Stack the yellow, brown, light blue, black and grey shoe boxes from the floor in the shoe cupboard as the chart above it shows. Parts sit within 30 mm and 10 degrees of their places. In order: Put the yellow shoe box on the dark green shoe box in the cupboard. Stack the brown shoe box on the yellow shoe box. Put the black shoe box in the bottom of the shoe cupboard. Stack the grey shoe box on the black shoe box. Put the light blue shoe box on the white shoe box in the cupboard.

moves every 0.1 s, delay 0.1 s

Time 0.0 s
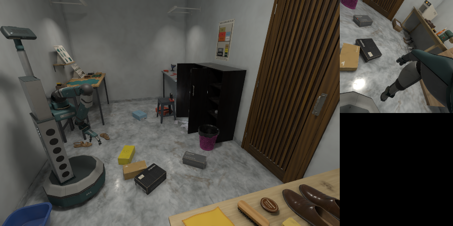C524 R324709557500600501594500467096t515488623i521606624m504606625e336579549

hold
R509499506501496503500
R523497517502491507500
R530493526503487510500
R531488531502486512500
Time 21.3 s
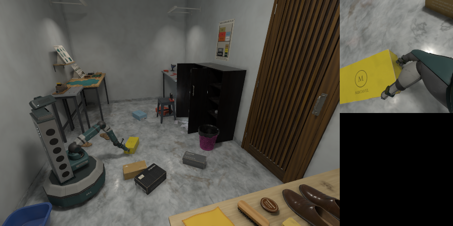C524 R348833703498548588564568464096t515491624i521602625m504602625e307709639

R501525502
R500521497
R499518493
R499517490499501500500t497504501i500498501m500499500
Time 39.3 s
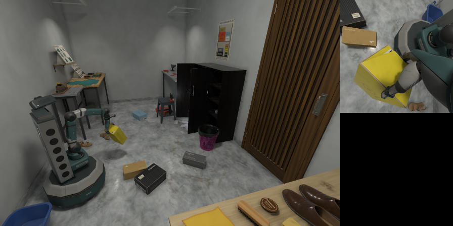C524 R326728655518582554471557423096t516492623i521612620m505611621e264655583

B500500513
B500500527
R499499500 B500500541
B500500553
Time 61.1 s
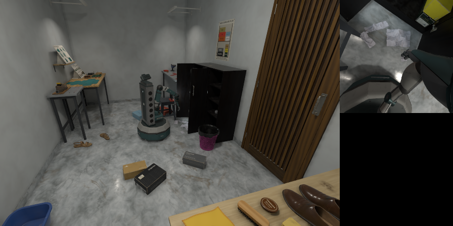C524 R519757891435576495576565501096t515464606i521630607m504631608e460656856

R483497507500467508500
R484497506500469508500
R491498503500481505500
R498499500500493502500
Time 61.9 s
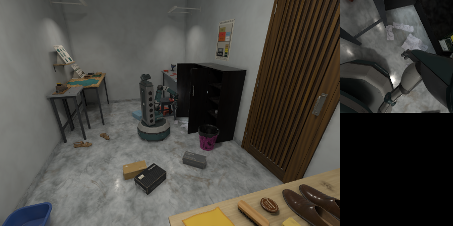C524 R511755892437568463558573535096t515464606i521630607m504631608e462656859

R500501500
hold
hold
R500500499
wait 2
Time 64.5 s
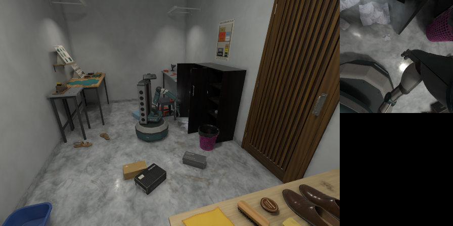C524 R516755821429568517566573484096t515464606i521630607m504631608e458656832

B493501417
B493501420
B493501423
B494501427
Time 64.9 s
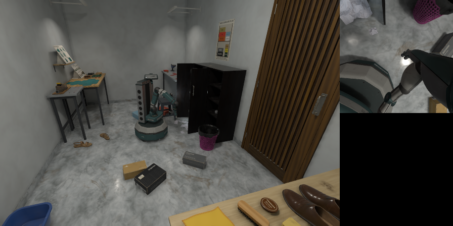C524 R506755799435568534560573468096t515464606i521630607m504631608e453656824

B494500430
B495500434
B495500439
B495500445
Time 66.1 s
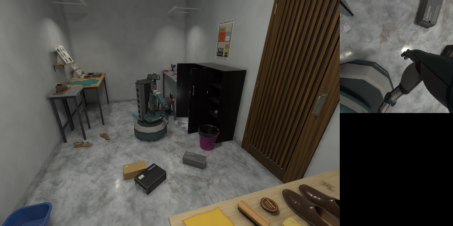C524 R480755772453568557543573448096t515464606i521630607m504631608e439656816

B508500486
B514500474
R499500499 B519500462
B525499451
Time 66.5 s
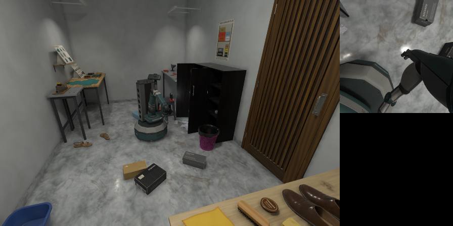C524 R479755766456568559541573445096t515464606i521630607m504631608e440656812

R499500499 B530499441
B534498434
B537498428
R500500500500501500500 B539497424
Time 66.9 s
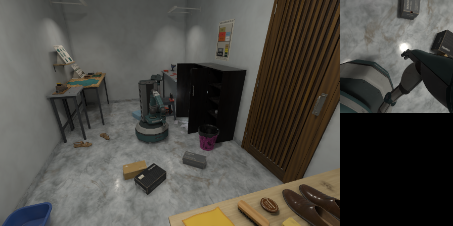C524 R471755745468568566530573439096t515464606i521630607m504631608e442656799

R500500500 B540497421
B541497421
B540497424
B538497427
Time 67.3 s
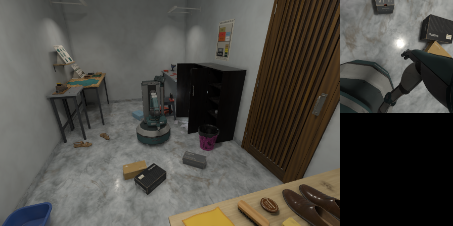C524 R457755720484568572514573434096t515464606i521630607m504631608e441656780

B536498432
B532498439
B527498447
B522499458
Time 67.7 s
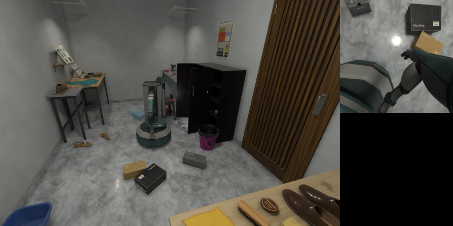C524 R439755701500568573500573432096t515464606i521630607m504631608e435656761

B517499470
B511499480
R501500500500499500500
hold
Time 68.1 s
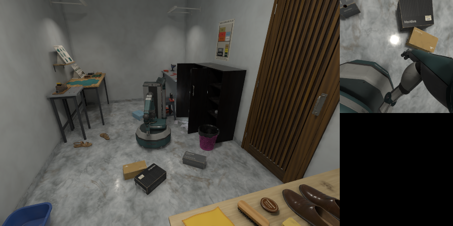C524 R433755696505568573495573432096t515464606i521630607m504631608e433656756

hold
hold
R500517491494500500500
R500534481488500501500
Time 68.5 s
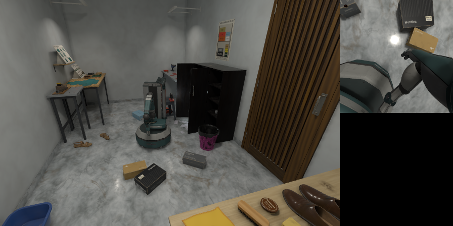C524 R433756695504569572496573431096t515464606i521630607m504631608e433656756

R500542478485499501500
R500541478485499501500
R500542478485500501500
R500542478484500501500
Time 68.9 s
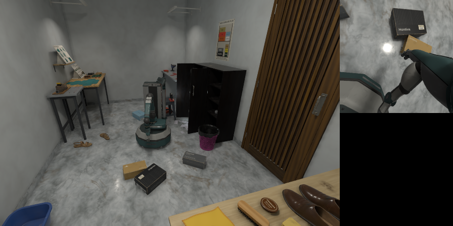C524 R433774685503582557496557418096t515464606i521630607m504631608e433658749

R500542478484500501500
R500542478484500501500
R500543478484500501500
R500542478484500501500
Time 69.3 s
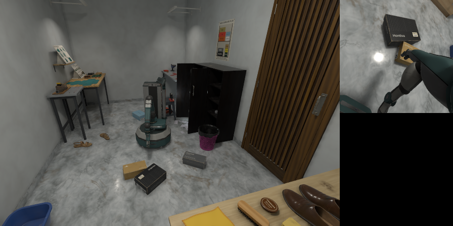C524 R433793675502592538496538408096t515464606i521630607m504631608e432663738

R500542478484500501500
R500541479484500501500
R500538481486500501500
R500532484488500501500
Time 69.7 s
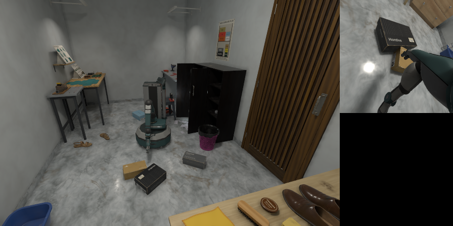C524 R433810665501599517496517402096t515464606i521630607m504631608e432672723

R500522488491500500500
R500514493494500500500
R499508496
R499504498498500500500
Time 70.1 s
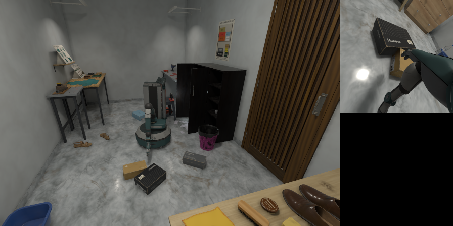C524 R433819660500600506496506400096t515464606i521630607m504631608e432681714

hold
hold
R500500500
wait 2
R499517500
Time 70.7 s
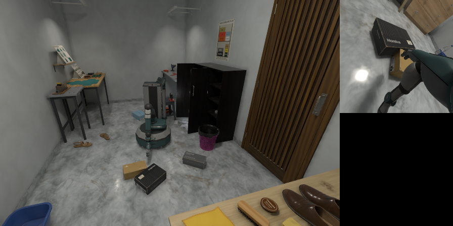C524 R433820660500600505496505400096t515464606i521630607m504631608e432682713

R498533500
R498539501
R498537500
R499537500
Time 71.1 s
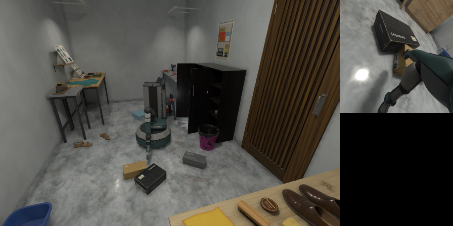C524 R432833660500600505495505400096t515464606i521630607m504631608e431691706

R499536500
R499536500
R497534499500501500500
R488522497500503500500
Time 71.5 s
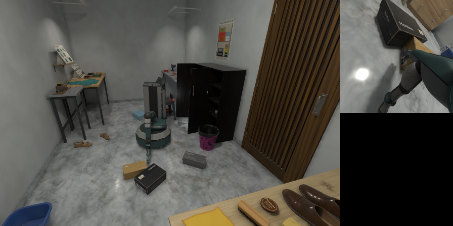C524 R432849660500600506495506400096t515464606i521630607m504631608e430705698

R478509495499506500500
R472502496499507500500
R470500497500507500500
R470499496500507500500
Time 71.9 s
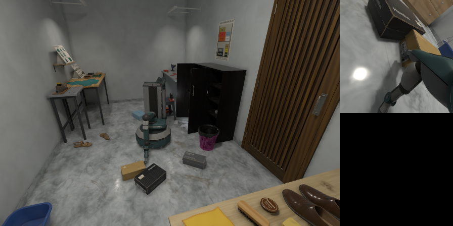C524 R423853658501600505487505401096t515464606i521630607m505631608e425711696

R470499494500507500500
R470500493500506500500m499500500
R470500493500506500500
R470500492500506500500
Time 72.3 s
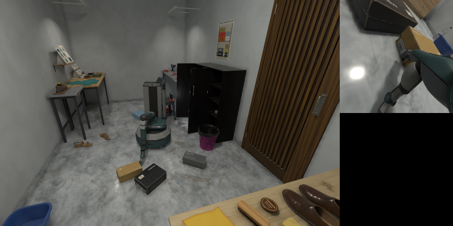C524 R411853655501600505477505403096t515464606i521630607m505630608e417712697

R471500491500505500500m499500500
R472500489500505500500
R472500489500505500500
R472500488500504500500
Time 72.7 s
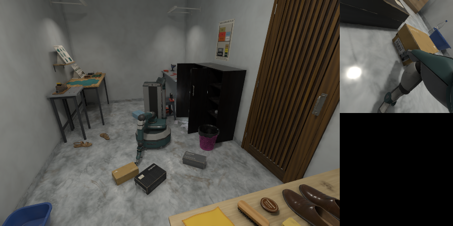C524 R399853651502600505470505405096t515464606i521630607m504630608e411713698

R473499487500504500500
R474499486500504500500
R474500485500504500500
R474500485500503500500
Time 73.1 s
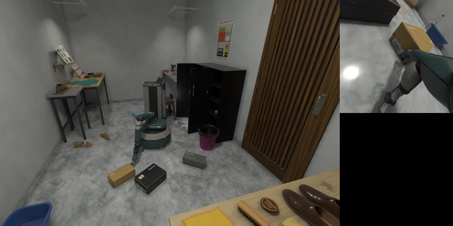C524 R388853645502600505464506407096t515464606i521630607m504630609e405716699

R475499484499503500500m500501499
R476499483499503500500
R478498485500502500500m500502499
R489489495500501500500
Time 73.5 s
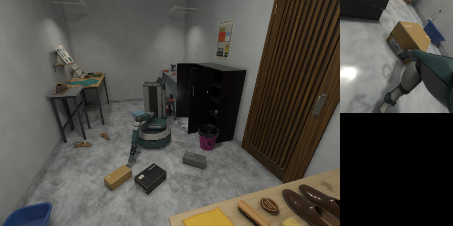C524 R377853638502600505459506409096t515464606i521630607m504630608e401720700

R501478506
R505465509m500499500
R504456507m500499500
R502450504
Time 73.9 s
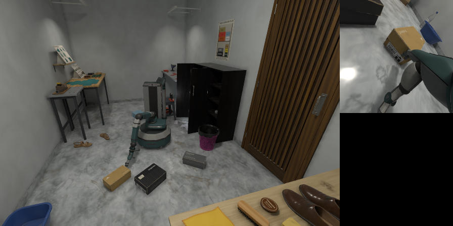C524 R377841639502600505459505409096t515464606i521630607m504631608e401712702

R501450502
R501456500
R501463500
R500474500
